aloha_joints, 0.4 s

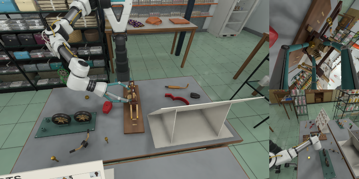R joints 67 32 -77 68 128 -55 -77, 675 2 880, 3 85 -52, 1 52 85, 65, tips 0 -30 200, 36 25 201, -37 21 200. Torso joints 394. Base. Camera 1153 -29 1411, -71 10 -69, 14 99 0
[1.165, 0.561, -1.337, 1.180, 2.226, -0.960, -1.347, 0.37, 0.000, -0.030, 0.200, 0.036, 0.025, 0.201, -0.037, 0.021, 0.200, 0.394, 0.000, 0.000, 0.000]

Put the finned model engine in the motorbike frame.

[1.171, 0.565, -1.345, 1.186, 2.233, -0.957, -1.345, 0.34, 0.000, -0.026, 0.200, 0.039, 0.014, 0.199, -0.036, 0.021, 0.199, 0.394, 0.000, 0.000, 0.000]
